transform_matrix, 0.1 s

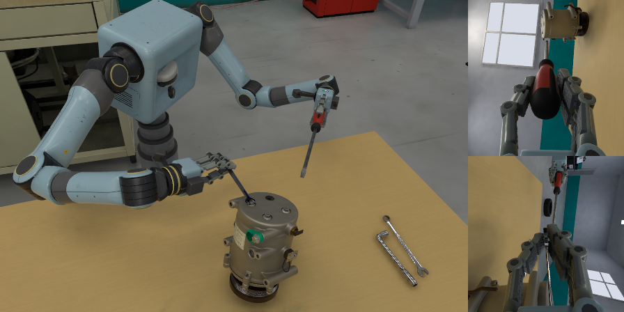R 523 -346 207, 39 88 -26, 9 25 96, 5. L 633 23 156, 18 -98 10, 2 -10 -99, 30. Camera 851 -938 824, -35 67 -65, 88 47 1
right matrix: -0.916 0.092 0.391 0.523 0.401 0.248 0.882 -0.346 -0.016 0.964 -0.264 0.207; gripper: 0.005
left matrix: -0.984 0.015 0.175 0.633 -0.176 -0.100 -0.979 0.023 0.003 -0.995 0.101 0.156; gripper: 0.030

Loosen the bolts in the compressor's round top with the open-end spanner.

right matrix: -0.915 0.094 0.392 0.523 0.403 0.244 0.882 -0.347 -0.012 0.965 -0.261 0.207; gripper: 0.000
left matrix: -0.984 0.017 0.175 0.633 -0.175 -0.104 -0.979 0.023 0.002 -0.994 0.106 0.156; gripper: 0.001
